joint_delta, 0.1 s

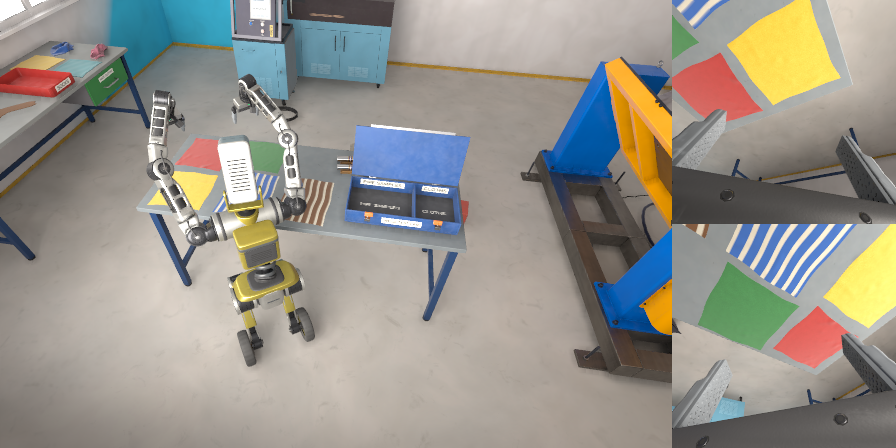R joints 147 12 -111 39 -52 109 -166, 476 -149 423, 33 9 -94, -25 97 0, 110. L joints 149 14 -115 40 -59 113 -144, 476 201 423, 33 9 -94, -26 97 0, 110. Torso joints 231. Base. Camera -1138 159 1386, 61 -31 -73, -43 -90 2

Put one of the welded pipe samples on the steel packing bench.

R506525493541497487541500 L500499500499500500500500
